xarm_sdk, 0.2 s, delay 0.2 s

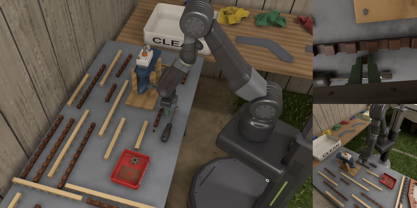R 453 104 16, -1 0 -100, 40 -92 0, 9. Base. Camera -104 866 1115, 43 -52 -74, -77 -64 0
arm.set_servo_cartesian([453.3, 104.5, 15.8, 180.0, 0.4, 23.4])
arm.set_gripper_position(73)
base.move(0.0, 0.0, 0.0)

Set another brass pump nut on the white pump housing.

arm.set_servo_cartesian([453.5, 104.3, 19.0, 180.0, 0.3, 23.3])
arm.set_gripper_position(0)
